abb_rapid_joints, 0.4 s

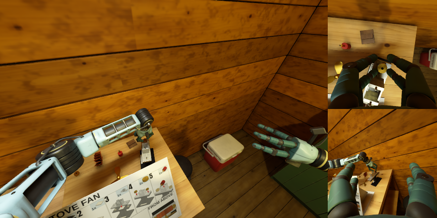R joints -15 35 38 112 -62 73 -131, 438 -328 369, 60 80 -7, 73 -58 -37, 112, tips 19 -66 131, 19 66 131, -19 66 131, -19 -66 131. L joints 61 26 -71 78 -134 87 -5, 579 158 142, 25 17 -95, 58 -81 1, 19, tips 19 17 131, 19 -18 131, -19 -17 131, -19 17 131. Torso joints 850. Base. Camera 140 4 713, 78 5 -62, 7 -100 0
T_ROB_R: MoveAbsJ [-14.9,34.9,38.0,112.3,-61.7,73.3,-130.5], vmax, fine, tool0;
T_ROB_R: g_MoveTo 111.7;
T_ROB_R: Set_thumb [18.6,-65.8,131.2];
T_ROB_R: Set_index [18.6,65.7,131.2];
T_ROB_R: Set_middle [-18.6,65.7,131.2];
T_ROB_R: Set_ring [-18.6,-65.7,131.2];
T_ROB_L: MoveAbsJ [60.7,25.9,-71.5,78.4,-134.4,86.8,-5.4], vmax, fine, tool0;
T_ROB_L: g_MoveTo 18.7;
T_ROB_L: Set_thumb [18.9,17.1,131.3];
T_ROB_L: Set_index [18.6,-17.7,131.0];
T_ROB_L: Set_middle [-18.6,-17.4,131.1];
T_ROB_L: Set_ring [-18.6,17.5,131.1];
Set_torso [850.3];
Set_base [0.0,0.0,0.0];

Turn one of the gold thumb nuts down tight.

T_ROB_L: MoveAbsJ [62.2,23.4,-65.5,69.5,-126.5,91.3,-1.2], vmax, fine, tool0;
T_ROB_L: g_MoveTo 0.0;
T_ROB_L: Set_thumb [18.9,8.5,127.9];
T_ROB_L: Set_index [18.6,-5.6,126.1];
T_ROB_L: Set_middle [-18.6,-5.3,126.3];
T_ROB_L: Set_ring [-18.6,4.9,126.4];
Set_base [0.1,0.1,0.0];
